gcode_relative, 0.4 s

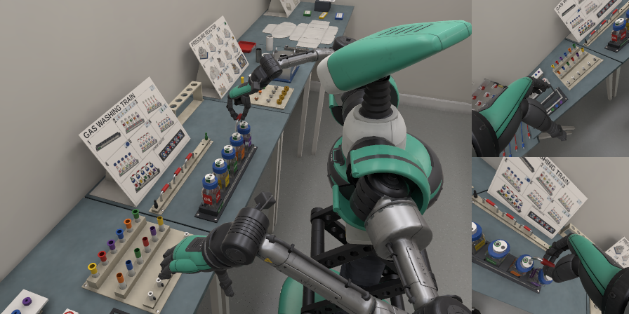R 436 -292 203, 0 0 -100, 98 -17 0, 10, tips 15 33 125, 24 58 125, 6 59 125, -10 41 58, -22 41 52. L 378 433 298, -1 0 -100, -94 34 1, 96, tips 15 12 123, 21 -106 124, 4 -106 125, -13 -107 122, -28 -104 102. Base. Camera 231 828 908, 15 -77 -62, -98 -18 -2

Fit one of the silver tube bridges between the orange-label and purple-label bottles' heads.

T1 G91 G1 X-0.4 Y-5.0 Z-8.6 A-0.8 B4.0 C-2.3 S0.0
